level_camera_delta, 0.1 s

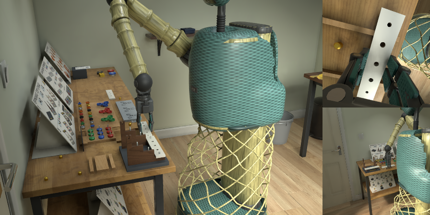R -97 677 1494, 0 100 0, 98 0 22, 39. Base. Camera 711, -1 36 93, 100 3 0

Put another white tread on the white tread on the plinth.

R501475495500500500490 B500500500
